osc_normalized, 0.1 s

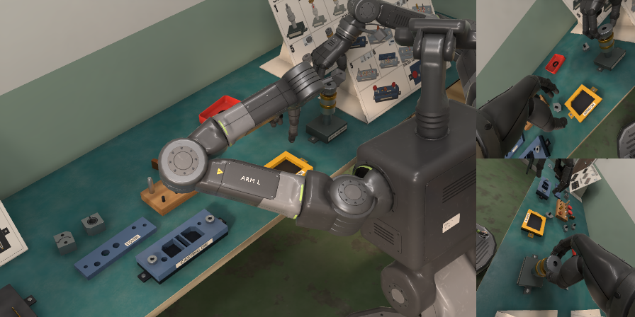R 475 -102 158, 0 0 -100, 13 99 0, 33, tips 15 21 124, 23 69 125, 6 70 125, -10 43 56, -22 42 51. L 366 136 192, 0 1 -100, -99 15 0, 55, tips 15 -12 125, 24 -82 126, 6 -82 125, -10 -40 66, -21 -39 60. Base. Camera -557 860 1108, 64 -41 -65, -57 -82 -5

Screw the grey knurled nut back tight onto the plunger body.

[0.000, 0.000, 0.000, -0.003, 0.001, -0.309, 0.61, 0.000, 0.000, 0.000, 0.000, 0.000, 0.000, 0.000, 0.000, 0.000, 0.000, 0.000, 0.000, 0.000, 0.000, 0.000, 0.000, 0.000, 0.000, 0.000, 0.000, 0.000, -0.16, 0.000, 0.000, 0.000, 0.000, 0.000, 0.000, 0.000, 0.000, 0.000, 0.000, 0.000, 0.000, 0.000, 0.000, 0.000, 0.000, 0.000, 0.000]
